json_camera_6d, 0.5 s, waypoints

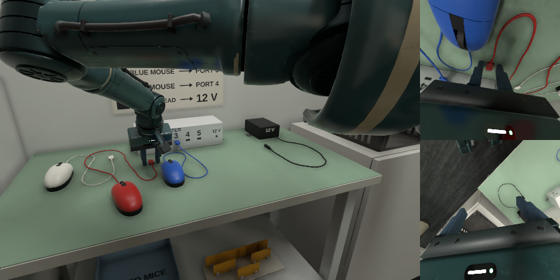R 375 -236 511, 0 93 36, -98 -6 16, 110. L -177 59 716, -15 71 69, -92 15 -36, 28. Base. Camera 327, 0 -93 -36
{"right": {"position": [0.375, -0.236, 0.511], "rotation": [-0.173, 0.354, -0.919, -0.985, -0.060, 0.163], "gripper": 0.110}, "left": {"position": [-0.177, 0.059, 0.716], "rotation": [0.356, 0.692, -0.628, -0.922, 0.152, -0.355], "gripper": 0.028}, "base": [0.000, 0.000, 0.000]}

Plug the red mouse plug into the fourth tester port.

{"right": {"position": [0.375, -0.236, 0.511], "rotation": [-0.173, 0.354, -0.919, -0.985, -0.059, 0.163], "gripper": 0.110}, "left": {"position": [-0.177, 0.061, 0.717], "rotation": [0.354, 0.695, -0.625, -0.923, 0.151, -0.355], "gripper": 0.000}, "base": [0.000, 0.000, 0.000]}
